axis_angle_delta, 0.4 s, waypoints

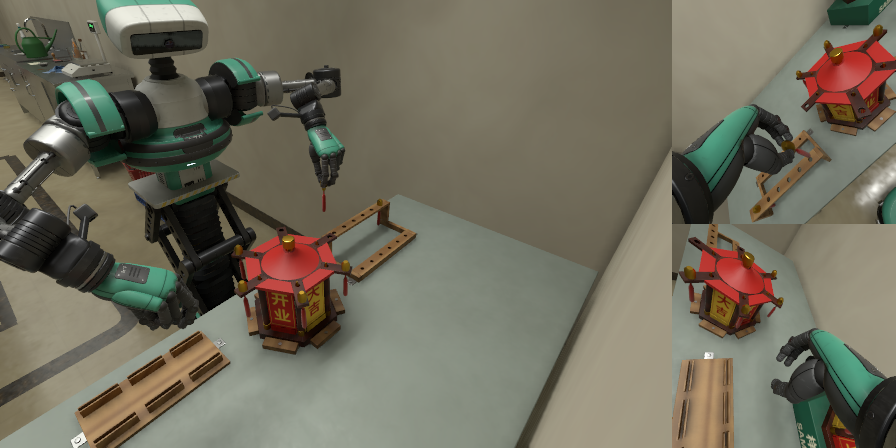R 543 -322 237, -1 2 -100, 56 83 1, 28, tips 15 25 124, 24 68 125, 6 68 125, -10 40 66, -21 40 60. L 414 177 264, 2 -2 -100, -97 25 -2, 11, tips 15 -35 124, 24 -61 125, 6 -61 125, -10 -43 56, -22 -42 51. Base. Camera 1020 -428 689, -57 61 -55, 74 68 -1

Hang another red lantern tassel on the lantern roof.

right position: 0.0 0.0 0.0; gripper: 2.8; thumb: 0.0 0.0 0.0; middle: 0.0 0.0 0.0; ring: 0.0 0.0 0.0; little: 0.0 0.0 0.0
left position: -1.2 -14.2 1.4; rotation: -0.80 -0.60 0.06 1.1; gripper: 0.0; thumb: 0.0 -1.2 -0.4; index: -0.1 0.7 -0.2; middle: 0.0 0.6 -0.3; ring: 0.0 0.1 0.0; little: 0.0 0.0 0.0
base: 0.0 0.0 0.0
